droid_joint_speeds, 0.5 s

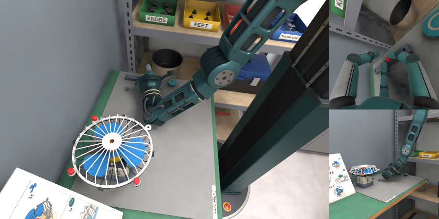R joints -9 13 34 -103 -101 -48, 395 -196 42, 16 -91 -39, -6 38 -92, 25, tips 0 -22 152, 17 10 151, -19 11 152. Torso joints 760. Base. Camera 362 426 578, -6 -63 -77, -100 0 8

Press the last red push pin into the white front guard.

[0.21, -0.16, 1.30, 0.74, 0.04, -0.77, 0.81, 0.000, 0.000, 0.000, -0.007, -0.004, -0.002, 0.003, 0.000, 0.000, 0.000, 0.000, 0.000, 0.000]
